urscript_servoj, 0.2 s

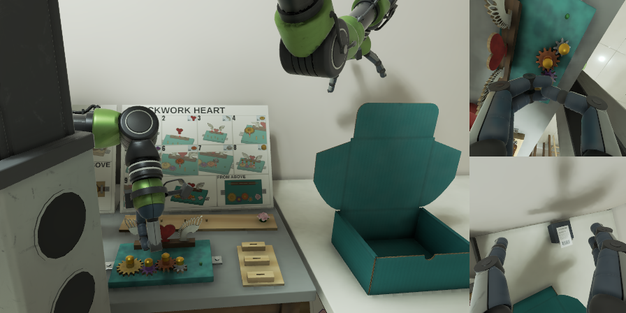R joints 22 37 78 32 -105 51, 730 -423 348, 56 -20 -81, 21 -91 37, 126, tips 0 -75 146, 12 74 147, -12 74 147. L joints -60 -17 102 40 -81 93, 162 -56 60, 0 0 -100, -78 -62 0, 0, tips 0 0 124, 12 -2 128, -12 -3 128. Torso joints 779. Base. Camera -356 -356 463, 91 24 -33, 27 -96 3
servoj([0.3902, 0.6441, 1.3688, 0.5576, -1.8394, 0.8823]) # right
rq_move(0) # right
set_thumb([0.000, -0.075, 0.146]) # right
set_index([0.012, 0.074, 0.147]) # right
set_middle([-0.012, 0.074, 0.147]) # right
servoj([-1.0472, -0.2887, 1.7743, 0.6970, -1.4068, 1.6226]) # left
rq_move(255) # left
set_thumb([0.000, 0.000, 0.124]) # left
set_index([0.012, -0.002, 0.128]) # left
set_middle([-0.012, -0.003, 0.128]) # left
set_torso([0.779])
set_base([0.000, 0.000, 0.0000])

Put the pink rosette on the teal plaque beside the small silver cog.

servoj([0.3908, 0.6441, 1.3659, 0.5577, -1.8379, 0.8807]) # right
servoj([-1.0855, -0.1823, 1.7898, 0.6733, -1.4231, 1.8002]) # left
set_thumb([0.000, 0.015, 0.128]) # left
set_index([0.012, -0.014, 0.129]) # left
set_middle([-0.012, -0.015, 0.129]) # left
set_base([0.000, 0.000, 0.0004])
